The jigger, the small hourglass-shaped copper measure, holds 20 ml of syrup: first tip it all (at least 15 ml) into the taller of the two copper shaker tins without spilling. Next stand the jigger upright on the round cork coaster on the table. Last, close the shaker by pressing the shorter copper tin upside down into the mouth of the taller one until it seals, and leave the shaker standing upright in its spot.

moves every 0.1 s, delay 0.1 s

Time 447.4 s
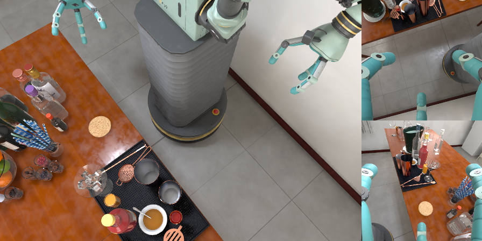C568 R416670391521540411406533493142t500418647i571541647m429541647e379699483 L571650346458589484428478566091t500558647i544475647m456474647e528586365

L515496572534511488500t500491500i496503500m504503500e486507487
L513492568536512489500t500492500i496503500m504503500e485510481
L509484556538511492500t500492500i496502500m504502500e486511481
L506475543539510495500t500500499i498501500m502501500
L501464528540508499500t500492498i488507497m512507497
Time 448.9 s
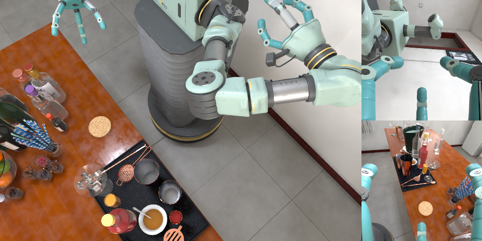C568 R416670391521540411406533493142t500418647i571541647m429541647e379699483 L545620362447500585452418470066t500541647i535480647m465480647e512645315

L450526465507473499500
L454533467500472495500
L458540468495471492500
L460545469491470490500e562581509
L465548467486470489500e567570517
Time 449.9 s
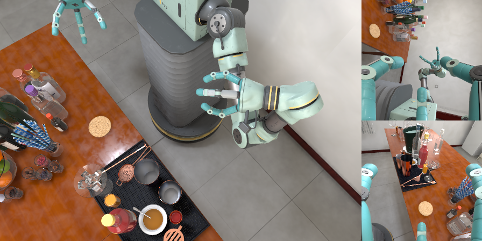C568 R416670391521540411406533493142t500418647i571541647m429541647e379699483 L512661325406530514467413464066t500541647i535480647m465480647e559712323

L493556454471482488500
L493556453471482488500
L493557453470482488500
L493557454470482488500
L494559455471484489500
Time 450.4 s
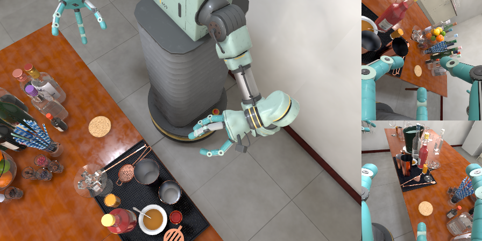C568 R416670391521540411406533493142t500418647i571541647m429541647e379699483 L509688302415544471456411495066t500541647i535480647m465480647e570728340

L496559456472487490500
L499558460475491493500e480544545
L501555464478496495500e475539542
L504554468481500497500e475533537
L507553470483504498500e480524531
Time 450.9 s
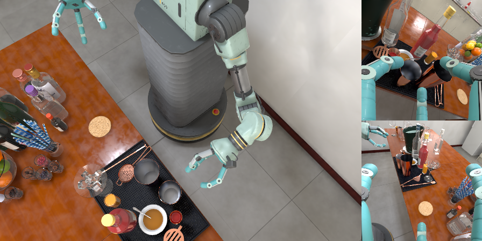C568 R416670391521540411406533493142t500418647i571541647m429541647e379699483 L509714283424537446445419522066t500541647i535480647m465480647e563746359

L510554472485506499500e486517523
L511553473485508499500e490510515
L510547477487507499500e494505507
L508536482490506499500e496502501
L505520490494503499500
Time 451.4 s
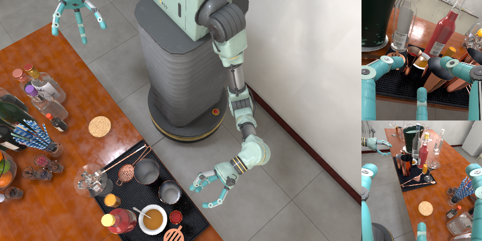C568 R416670391521540411406533493142t500418647i571541647m429541647e379699483 L513737271419527448447427544066t500541647i535480647m465480647e559751366

L502508496
L500500500499500500500
hold
hold
hold
hold
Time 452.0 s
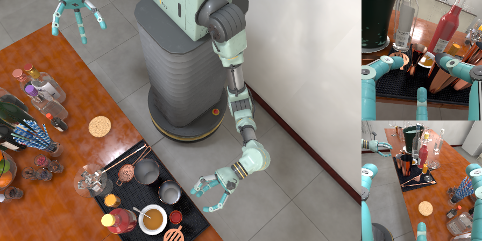C568 R416670391521540411406533493142t500418647i571541647m429541647e379699483 L513739270419526448448428546066t500541647i535480647m465480647e559751365

L501498502
L501497502
hold
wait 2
L496502498499501502500t500501500i502499500m499499500
L491507494497502504500
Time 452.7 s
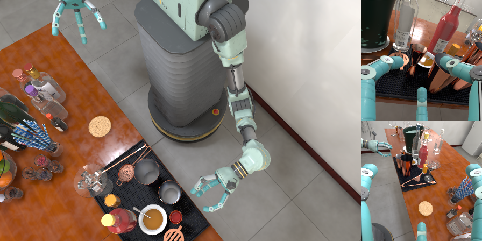C568 R416670391521540411406533493142t500418647i571541647m429541647e379699483 L513739270418525448448428546066t500541647i535480647m464480647e559751365

L485513489496504507500
L481516485495504508500t500501500
L479517484495504508500
L478515484495503507500
L480511487496502505500
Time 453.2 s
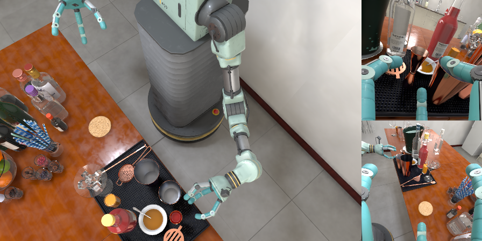C568 R416670391521540411406533493142t500418647i571541647m429541647e379699483 L505746263413512452459427554069t500542647i537479646m464479647e551751361

L483506490498501503500e482497488
L485503492499501502500
L484501493
L484501492
L485501493
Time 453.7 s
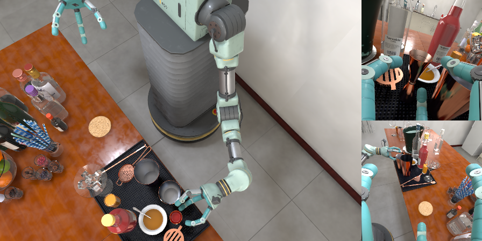C568 R416670391521540411406533493142t500418647i571541647m429541647e379699483 L497749258412508453463426557069t500542647i537479646m464479647e545749356

L487500494
L490500496
L494499498
hold
hold
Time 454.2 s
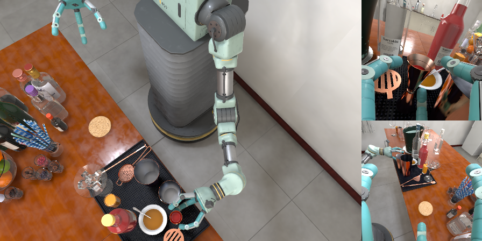C568 R416670391521540411406533493142t500418647i571541647m429541647e379699483 L493749256412508453463426556069t500542647i537479646m464479647e542748354

hold
L500500501t500498500i498501500m503501500
L499502500501499500500t500495499i494503499m506504499
L499503500t500495500i496502500m504502500
L500502500t500499500i499500500m501501500
L501501501t500496500i496503500m505503499
Lt500499500i499501500m501500500
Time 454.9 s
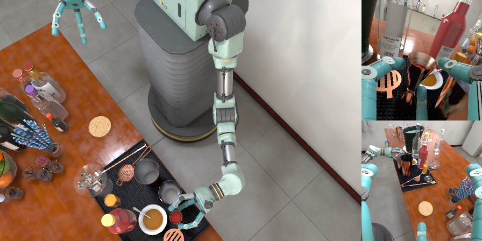C568 R416670391521540411406533493142t500418647i571541647m429541647e379699483 L492751256413509452462426555060t500538646i533481646m468481647e541749354

Lt500497499i496502499m504502499
Lt500497500i498501500m502501500
Lt500496500i497502500m504502500
Lt500496501i497502501m503502501
Lt500496501i497502501m503502501
Lt500496500i496502500m504502500
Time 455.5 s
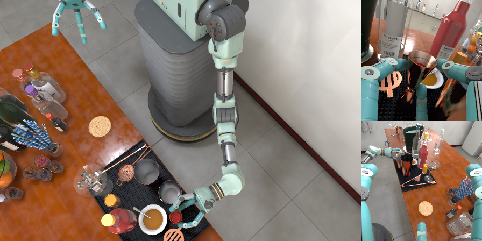C568 R416670391521540411406533493142t500418647i571541647m429541647e379699483 L493751256413509452462426555048t500532647i528484646m473484647e541749354

Lt500494500i495503500m505503500
Lt500494500i499500500m501500500
Lt500494500
Lt500493499i500500499
Lt500498499i498502499m502501499
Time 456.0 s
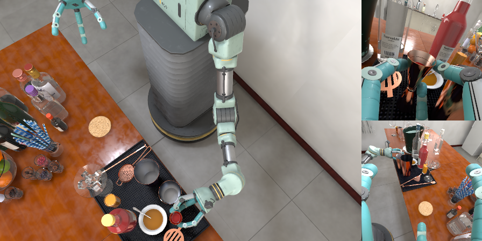C568 R416670391521540411406533493142t500418647i571541647m429541647e379699483 L493751256413509452462426555043t500526647i528483647m475486647e541749354

Lt500496498i492505497m506504498
Lt500496498i490507497m508505497
Lt500495498i490506497
Li492505498m504501499
Lm503499500
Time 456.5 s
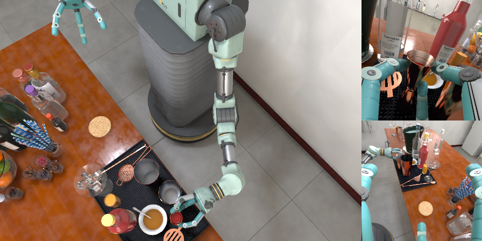C568 R416670391521540411406533493142t500418647i571541647m429541647e379699483 L493751256413509452462426555037t500524646i527483647m479490645e541749354

Li492506498m503498500
hold
hold
L500489500
L500478500e498498496
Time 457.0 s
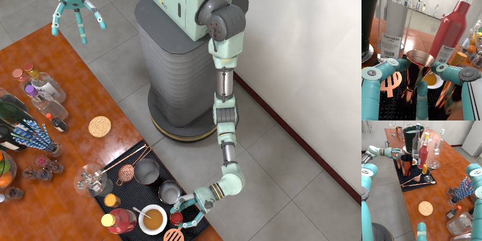C568 R416670391521540411406533493142t500418647i571541647m429541647e379699483 L493751256413509452462426555037t500524646i528483647m479489646e542749354

L501464499i493507497m504498499e499496493
L501456499e501494491
L501451499499501500500i492506497m504502498e504491487
L500449500499503500500e506489484
L500447503499506500500e510485479
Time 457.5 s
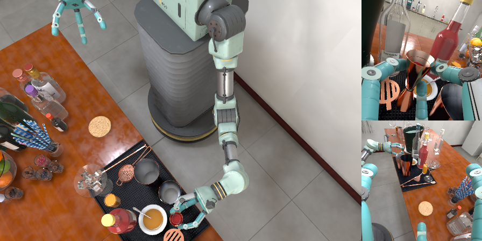C568 R416670391521540411406533493142t500418647i571541647m429541647e379699483 L493734255412509453462426556037t500523646i528483647m480489645e543746350

L498447506499510500500e513481476
L496449512499513500500e514478476
L492452519499515500500e513479478
L488459529499517499500e511483483
L484466536499518499500
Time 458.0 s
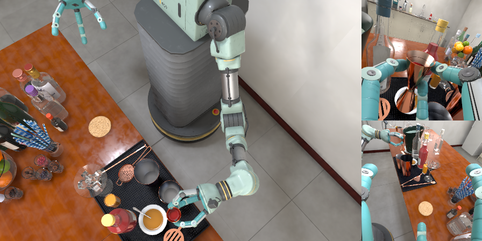C568 R416670391521540411406533493142t500418647i571541647m429541647e379699483 L490712260406509468472427562036t500523646i527483647m480490645e549737341

L481475542499518500500
L480480544500517500500
L479486546503516500500e497501500
L479489546506515500500e493502501
L479495544512513500500m503499500e490506504
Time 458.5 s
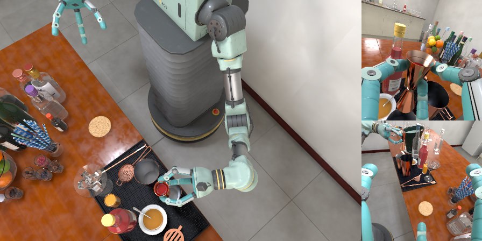C568 R416670391521540411406533493142t500418647i571541647m429541647e379699483 L481703279401510494489426566036t500523646i527483647m480490645e550736340

L480499542517511500500e489508507
L482504539521508499500e488511510
L484506536522507499500e487513512
L487506531520505498500e488512511
L490505524516504499500
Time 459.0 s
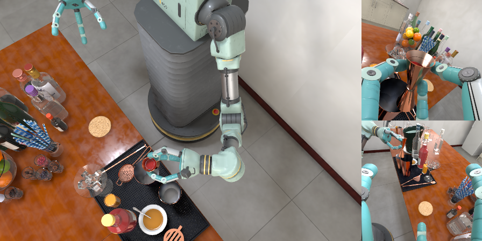C568 R416670391521540411406533493142t500418647i571541647m429541647e379699483 L473704297401510512496410544036t500523646i527483647m480490646e545742345

L494502515510502499500
hold
hold
Li493507498m504500499
hold
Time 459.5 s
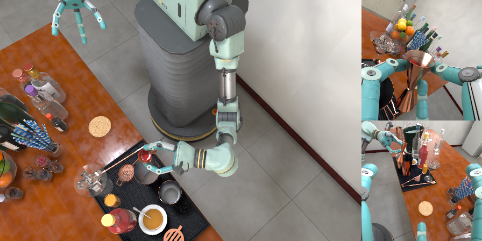C568 R416670391521540411406533493142t500418647i571541647m429541647e379699483 L471706302402509515496406533036t500523646i527483647m480490646e544743346

hold
Li491506498m503501499
hold
hold
hold
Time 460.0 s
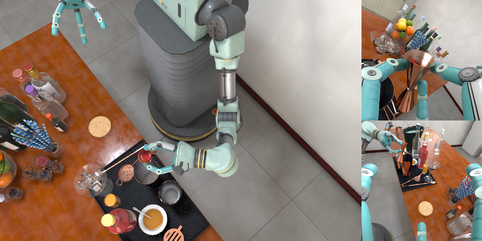C568 R416670391521540411406533493142t500418647i571541647m429541647e379699483 L471706302402509515496406533036t500523646i528483647m480490645e544743346

hold
hold
hold
hold
hold
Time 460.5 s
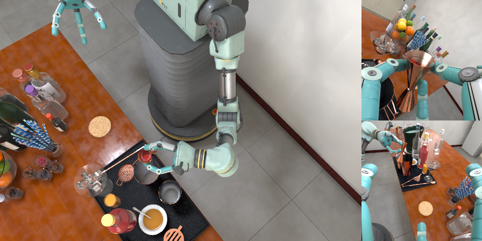C568 R416670391521540411406533493142t500418647i571541647m429541647e379699483 L471706302402509515496406533036t500523646i527483647m480490645e544743346

hold
L500498501501500500500
L500501502505500499500t500495498i491507496m504500498
L500504503511500499500
L500509504518500498500
